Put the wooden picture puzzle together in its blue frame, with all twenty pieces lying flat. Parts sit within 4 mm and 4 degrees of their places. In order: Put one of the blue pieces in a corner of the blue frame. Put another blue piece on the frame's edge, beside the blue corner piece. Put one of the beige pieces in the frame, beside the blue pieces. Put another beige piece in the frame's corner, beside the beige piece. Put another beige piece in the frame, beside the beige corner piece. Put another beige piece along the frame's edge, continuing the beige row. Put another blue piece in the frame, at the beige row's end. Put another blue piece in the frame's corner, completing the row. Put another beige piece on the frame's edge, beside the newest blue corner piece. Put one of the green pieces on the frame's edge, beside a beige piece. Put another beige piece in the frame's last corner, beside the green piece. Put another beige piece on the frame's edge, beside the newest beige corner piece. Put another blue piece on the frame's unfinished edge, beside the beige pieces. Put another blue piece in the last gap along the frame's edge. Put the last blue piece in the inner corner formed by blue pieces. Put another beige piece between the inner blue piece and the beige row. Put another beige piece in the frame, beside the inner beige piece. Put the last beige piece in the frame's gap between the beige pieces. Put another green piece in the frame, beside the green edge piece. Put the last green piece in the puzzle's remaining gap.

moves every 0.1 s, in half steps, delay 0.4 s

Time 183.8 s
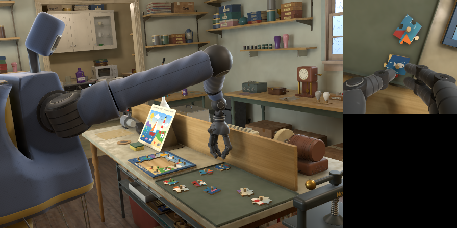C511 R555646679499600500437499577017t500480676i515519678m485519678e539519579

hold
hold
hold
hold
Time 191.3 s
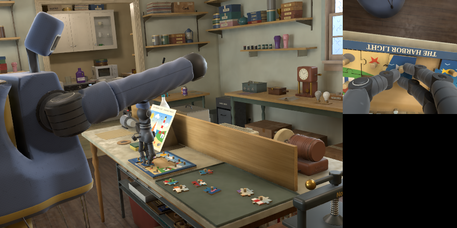C511 R459653703500600503448497586000t500489676i515515678m485505676e520525622

R498500501
hold
hold
R498500501
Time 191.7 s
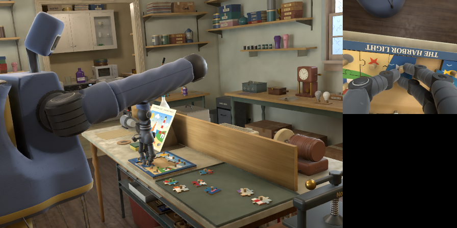C511 R459655703500600503448497586000t500489676i515515678m485505676e520526623

R498502501t500502499i500496498
R498504501t500501500i500498500
Rt500499500i500501500m500501500
Rt500497500i500502500m500503500
R498502501t500496500i500504500m500504500
R498498501t500494500i500505500m500505500
R498490499500500500500t500490501i500507500m500509501
R499474496t500490501m500509501
R504456493500498500500t500496501i500501500m500507501
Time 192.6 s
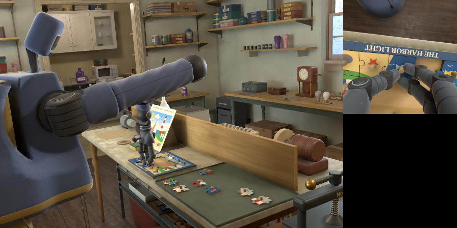C511 R459655703500600503448497586000t500489676i515516678m485506676e520527623

R518440474500490500500i500497500m500504501e512454463
R537432454500480500500i500496500
R558436433498466501500t500501500
R568450418498454501500
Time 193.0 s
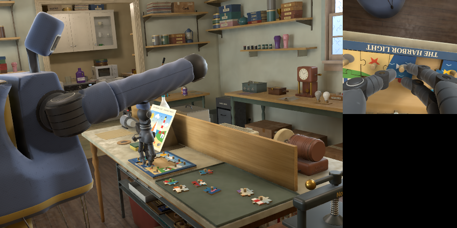C511 R459653703499600503448497586016t500480676i515522678m485515677e521525622

R574464410498442501500e538462393
R577476407498434499500e535464390
R574486410498432499500e530476396
R570490411498430499500e526482397
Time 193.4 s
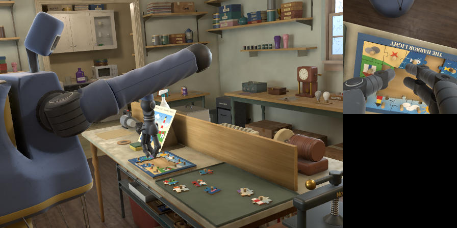C511 R468640693499600503436497576017t500479677i515520678m485518678e526515608

R569494414498428499500e523484398
R569494414498428499500e517486401
R568494412498428499500e516492397
R570496409498428499500e511492395
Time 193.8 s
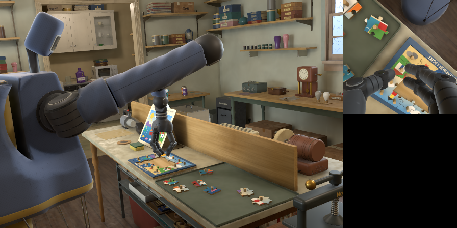C511 R484634673498600502408498538017t500479677i515519678m485518678e534507584

R573500406498430499500e508494391
R574500404499432498500e505500386
R574510404499436498500e504510391
R575520406499442498500e501520396
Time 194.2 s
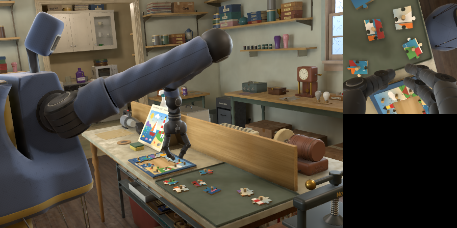C511 R500633653498600501401498484017t500479677i515519678m485518678e538504561

R569532414499456498500e502534406
R561540424499470498500e508564412
R548544442499484498500e510568433
R532546460
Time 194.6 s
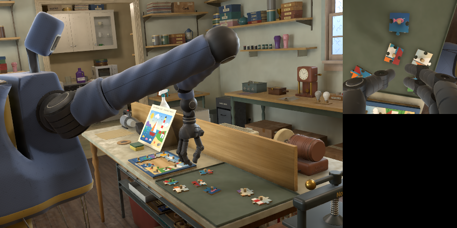C511 R517635632498600500422499437017t500479677i515519678m485518678e539503536

R517538479
R504528493
R499514498
R498504499499500498500
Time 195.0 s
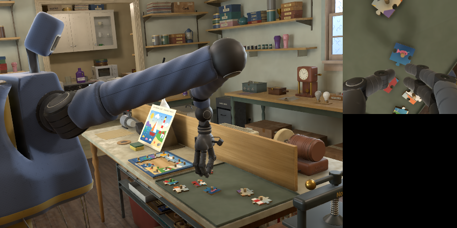C511 R531644615498600500440499420017t500479677i515519678m485518678e540514517

hold
hold
R497498503
R496502507
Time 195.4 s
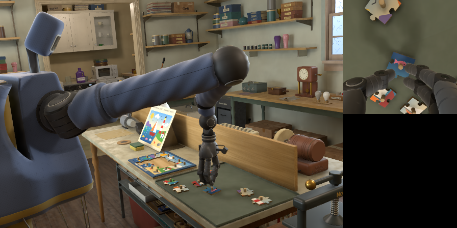C511 R534651612499600499440499420017t500479677i515519678m485518678e541519515

R495504506
R497506503
R498512501
R498518499
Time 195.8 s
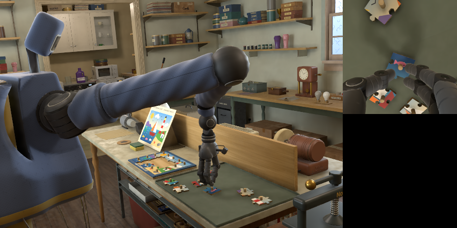C511 R534651612499600499440499420017t500479677i515519678m485518678e541519515

R496516499
R496512501e505524494
R499508502e505530490
R498504501t500504500i500497500m500496500e504524491
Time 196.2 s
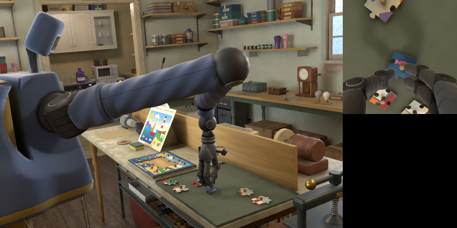C511 R534653612500600499440499420017t500479677i515519678m485518678e542520516

Rt500505500i500496500m500495500e502518493
Ri500496500
Rt500505500i500501500m500495500
Rt500499500m500495500
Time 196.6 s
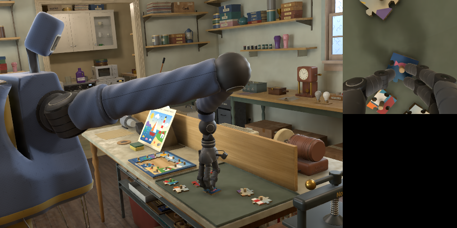C511 R533657612499600499440499420017t500479677i515519678m485518678e543524516

Rm500495500
Rm500495500
Rt500503499i500498499m500499499
Rt500506499i500496499m500499499
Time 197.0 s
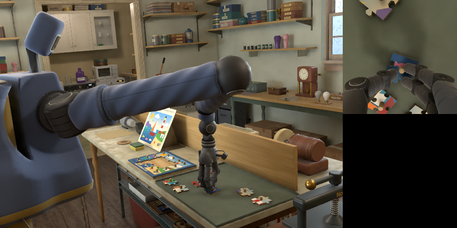C511 R533657612500600499440499420008t500484677i515517678m485513678e543526515

hold
hold
R498492501i500497499m500499499
R498488501t500502499i500496499
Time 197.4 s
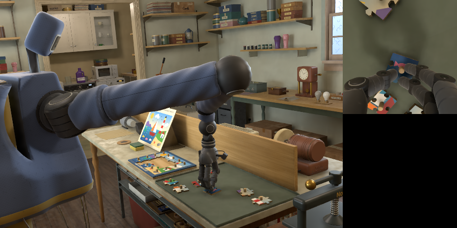C511 R533657612500600499440499420006t500484676i515518678m485508678e543526516

R498480501
R496474501
R496472501
R498474499
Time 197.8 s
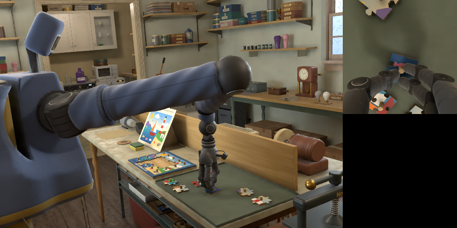C511 R533657612500600499440499420001t500489676i515516678m485508677e543526516

R498480499
R498488501
hold
hold
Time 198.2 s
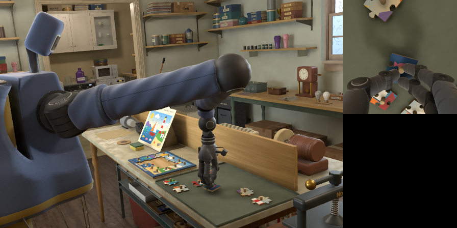C511 R533652612500600499440499420000t500489675i515516678m485507676e542524514

hold
R493480504
R485460513499502498500e496478509
R472444533499508498500e498466528
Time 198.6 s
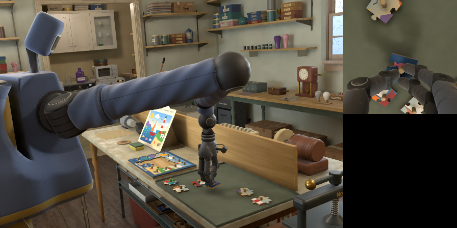C511 R533650612499600499440499420000t500489675i515516678m485507676e542523514

R457440554498516501500e502468549
R440446574498528501500e503468576
R429456587498538501500e504472593
R425470594500546500500e503482603
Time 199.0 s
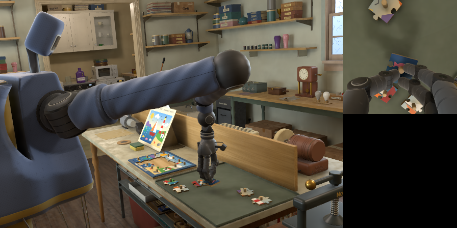C511 R532646614500600499440499420000t500489675i515516678m485507676e541521515

R424482597500550500500e502490608
R424490597500554500500e499498613
R424496597501558502500e496508609
R424498597501562502500e490510611
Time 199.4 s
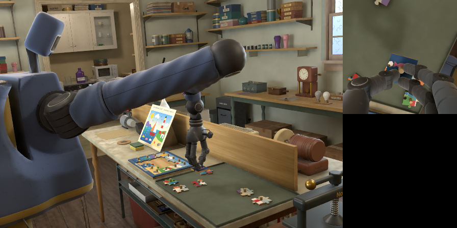C511 R521635629500600499425499434000t500489675i515516678m485507676e542513531

R425498594500564500500e485510608
R421498596500564500500e473486610
R422498597502564499500e463478611
R423498595502560499500e467498603
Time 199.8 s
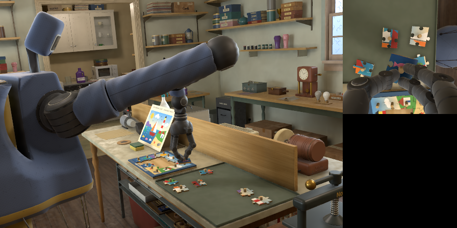C511 R504633651500600499405499470000t500489675i515516678m485507676e541511558

R425502592502558501500e468518599
R425504594502556501500
R423510593502554499500
R420518592502548499500e458536600
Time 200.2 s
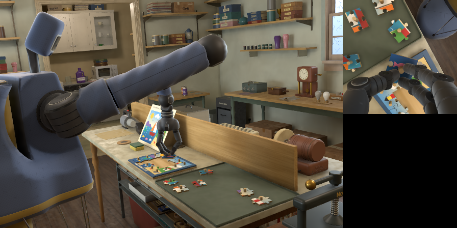C511 R488633673499600499402500519000t500489675i515516678m485507676e534508584

R422528589500540500500e455538596
R428534581502530499500e455542588
R437542570502520499500e459544574
R453546553e469544557
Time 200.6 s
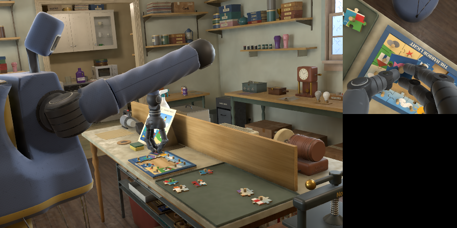C511 R471634693499600499419499558000t500489675i515516678m485507676e526512608

R468546534e478540540
R481538520e490530522
R490528509502500501500e497528511
R497514503e502516501
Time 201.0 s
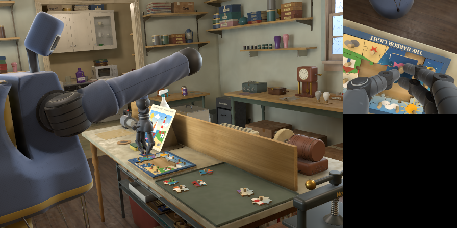C511 R456642712498600499435499576000t500489675i515516678m485507676e515521628

hold
hold
hold
hold
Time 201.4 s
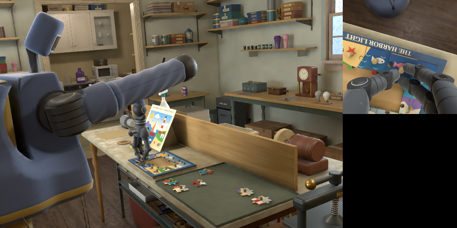C511 R451651717498600500436499577000t500489675i515516678m485507676e511527635

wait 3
R500500500501500498500
R502500499
R499500498501502498500
R499500498
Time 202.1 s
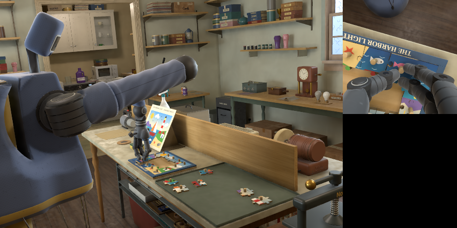C511 R451652717498600500436498576000t500489675i515516678m485507676e511528634

R498502501
R498504501
R498504501
R498502501
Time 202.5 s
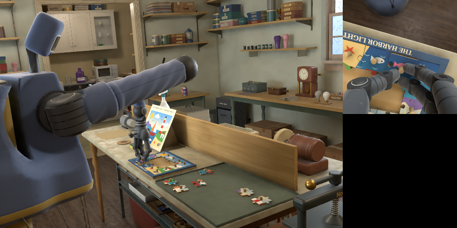C511 R452652717499600501436498577000t500489675i515516678m485507676e511527634

R498504501
R498504501
R496506499
R496506499
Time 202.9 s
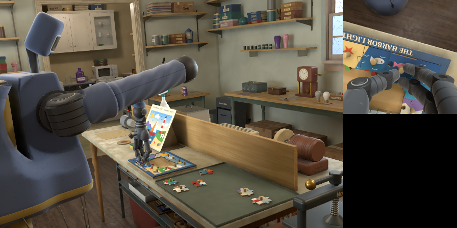C511 R452653717499600501436498577000t500489675i515516678m485507676e512528634

R498504501
R498500501
hold
hold
